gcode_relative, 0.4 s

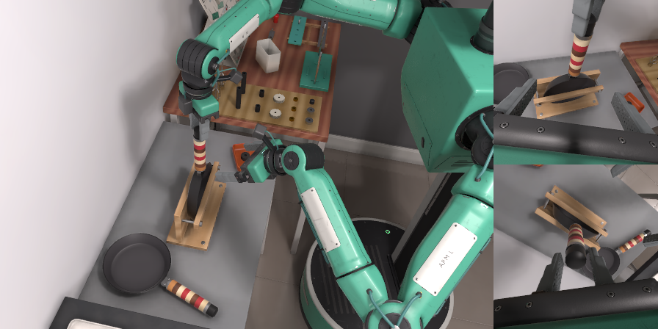R 690 16 354, 0 0 -100, -50 87 0, 38. L 601 82 312, 66 -49 -57, -60 -80 1, 110. Base. Camera 660 837 1145, -8 -66 -74, -100 5 6

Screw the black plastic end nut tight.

T1 G91 G1 X-0.7 Y0.2 Z0.5 A0.0 B0.3 C8.6 S0.0
T2 G91 G1 X0.0 Y0.0 Z0.0 A0.0 B0.0 C0.0 S110.0
